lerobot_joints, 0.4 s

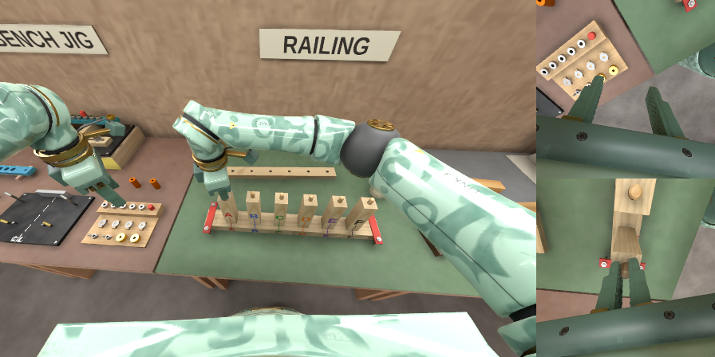R joints 83 -7 -86 79 -141 114 123, 405 110 1007, 1 0 -100, -97 -25 -1, 10. L joints 51 68 -39 121 132 -135 43, 377 352 1055, -1 1 -100, -78 -63 1, 53. Torso joints 386. Base. Head -1 52. Camera 124 -2 1417, 62 -1 -78, -2 -100 0
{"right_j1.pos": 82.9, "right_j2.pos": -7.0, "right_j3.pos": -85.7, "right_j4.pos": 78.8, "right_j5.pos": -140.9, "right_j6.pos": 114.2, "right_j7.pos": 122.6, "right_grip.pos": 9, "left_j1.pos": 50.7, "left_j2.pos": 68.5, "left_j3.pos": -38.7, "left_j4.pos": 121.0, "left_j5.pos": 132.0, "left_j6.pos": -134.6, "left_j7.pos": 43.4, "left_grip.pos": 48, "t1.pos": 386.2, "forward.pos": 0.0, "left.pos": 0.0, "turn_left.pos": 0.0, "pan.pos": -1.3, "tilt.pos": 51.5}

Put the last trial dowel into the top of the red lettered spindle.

{"right_j1.pos": 82.9, "right_j2.pos": -6.9, "right_j3.pos": -85.6, "right_j4.pos": 78.9, "right_j5.pos": -140.6, "right_j6.pos": 114.3, "right_j7.pos": 122.5, "right_grip.pos": 23, "left_j1.pos": 50.8, "left_j2.pos": 68.5, "left_j3.pos": -38.7, "left_j4.pos": 121.0, "left_j5.pos": 132.1, "left_j6.pos": -134.6, "left_j7.pos": 43.4, "left_grip.pos": 48, "t1.pos": 386.0, "forward.pos": -0.1, "left.pos": 0.1, "turn_left.pos": 0.0, "pan.pos": -1.3, "tilt.pos": 51.5}
